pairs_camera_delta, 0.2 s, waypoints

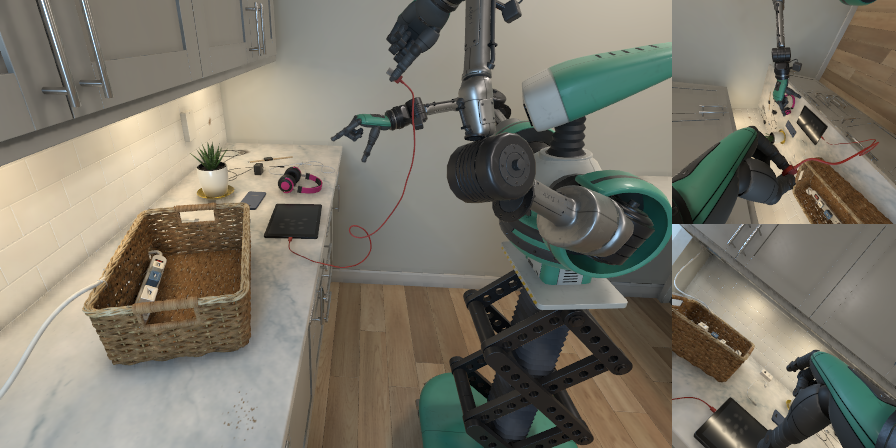R 40 -222 1094, -59 76 29, -79 -45 -42, 69, tips 15 -10 124, 15 104 124, 6 44 74, -10 40 66, -21 39 60. L 113 -283 706, -59 76 26, -3 31 -95, 0, tips 16 -38 124, 16 -54 126, 7 -45 63, -10 -43 56, -22 -42 51. Base. Camera 1494, 1 -88 -47

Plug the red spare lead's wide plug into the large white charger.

R: position x=-3 y=+2 z=-1 rotation rx=+0.1 ry=+0.1 rz=-0.2 grip=-1 thumb thumb_x=+0 thumb_y=+0 thumb_z=+0 index index_x=+0 index_y=-1 index_z=+1 middle middle_x=+0 middle_y=+0 middle_z=+0 ring ring_x=+0 ring_y=+0 ring_z=+0 little little_x=+0 little_y=+0 little_z=+0 | L: position x=-4 y=+2 z=-1 rotation rx=+0.4 ry=+0.1 rz=-0.2 thumb thumb_x=+4 thumb_y=-22 thumb_z=-9 index index_x=+5 index_y=+24 index_z=-11 middle middle_x=+0 middle_y=+0 middle_z=+0 ring ring_x=+0 ring_y=+1 ring_z=+0 little little_x=+0 little_y=+0 little_z=+0 | base forward=+17 left=+14 turn_left=+0.0
